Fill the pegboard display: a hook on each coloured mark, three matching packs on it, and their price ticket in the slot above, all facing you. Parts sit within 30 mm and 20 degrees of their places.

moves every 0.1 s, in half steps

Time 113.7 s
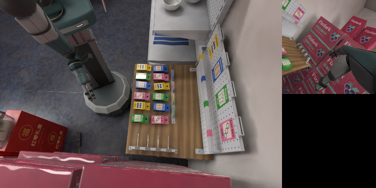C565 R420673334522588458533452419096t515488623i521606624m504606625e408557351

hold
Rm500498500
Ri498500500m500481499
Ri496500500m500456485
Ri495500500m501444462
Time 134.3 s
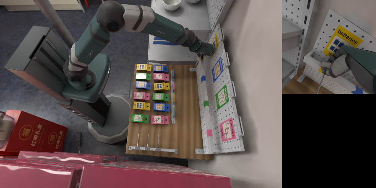C565 R577678390511597522599491492007t515531624i516563625m507544567e467586363

R500522500500500497500
R500520500500500497500
R500518500502500496500
R500516500t500505499i500494499
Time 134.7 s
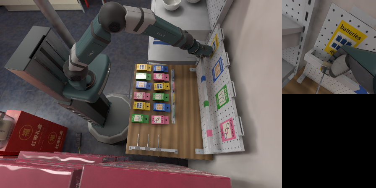C565 R577682390513597522599489492007t517532625i516563625m507544567e468587363

R500516497500500497500t499506498i500494498
Rt498507498i501493498m500500499
Rt497508498i501492498m500500498
Rt497509498i501491498m500500497
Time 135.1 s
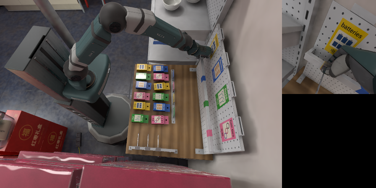C565 R577683390514597522599488492007t518532624i515562625m507544566e469588364

Ri502490497
Rt497507498i501493498
Rt499502499i500498499m500500501
R499500499t500499500i500501500
R496494498500500497500t500497500i500503500
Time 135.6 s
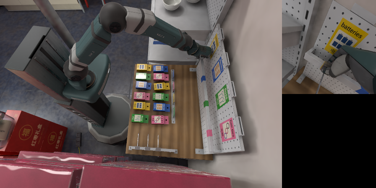C565 R577683390514597522599488492007t519532624i515563625m507544565e469588363

R494484500t500494500i500505500
R490466501500500494500t498488500i500511500m500499503
R490456501500500494500t498491500m500498504
R493468501t497494500i500505500m500499507
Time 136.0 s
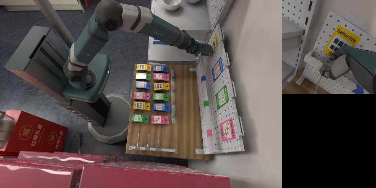C565 R575677390517596523598484492021t517522624i515573626m507543568e465584363

Rm500500506
R501500501500500500500
hold
R496498496
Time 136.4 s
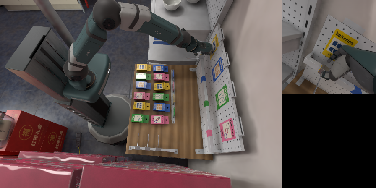C565 R575675390517596523598484493024t515520624i515574625m507543573e464583363

R476496484501504501500m500500501
R452494466504508502500
R433502437507516502500
R428512411510522502500
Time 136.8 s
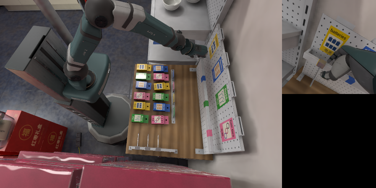C565 R567675384518595524598485486024t515520624i515574625m507543574e458578360

R431522392511528503500
R434528383511532503500
R436530379510534502500
R437530378510534502500
